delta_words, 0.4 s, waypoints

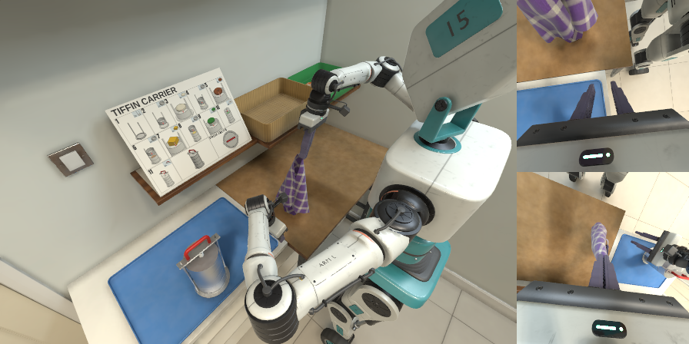R 136 549 666, -17 98 -9, -57 -18 -80, 2. L 29 784 483, 22 95 22, 71 0 -70, 39. Base. Camera 900, -3 69 73, 100 5 0

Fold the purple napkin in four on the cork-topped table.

R right 43 down 24 away 39 tipaway 1 open 1 L right 0 B499500500
